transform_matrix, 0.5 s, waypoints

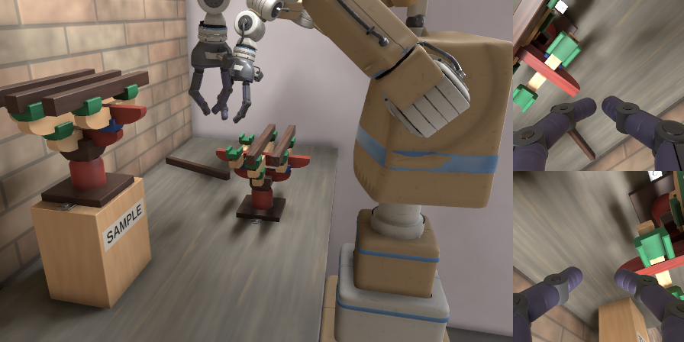R 450 -70 225, 15 29 -94, -86 52 2, 27, tips 0 -22 146, 0 21 147. L 450 89 281, 9 -10 -99, 71 70 0, 4, tips 0 11 146, 0 -9 146. Base. Camera 160 937 487, 20 -91 -37, -98 -22 1
right matrix: -0.494 -0.856 0.153 0.450 -0.805 0.516 0.293 -0.070 -0.330 0.022 -0.944 0.225; gripper: 0.027; thumb: 0.000 -0.022 0.146; index: 0.000 0.021 0.147
left matrix: -0.694 0.715 0.089 0.450 0.708 0.699 -0.098 0.089 -0.132 -0.005 -0.991 0.281; gripper: 0.004; thumb: 0.000 0.011 0.146; index: 0.000 -0.009 0.146
base: 0.000 0.000 0.000

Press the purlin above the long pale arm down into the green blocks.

right matrix: -0.829 -0.432 0.354 0.513 -0.393 0.902 0.181 -0.123 -0.397 0.011 -0.918 0.195; gripper: 0.026
left matrix: -0.863 0.501 0.072 0.405 0.499 0.866 -0.046 0.058 -0.085 -0.004 -0.996 0.266; index: 0.000 -0.010 0.146
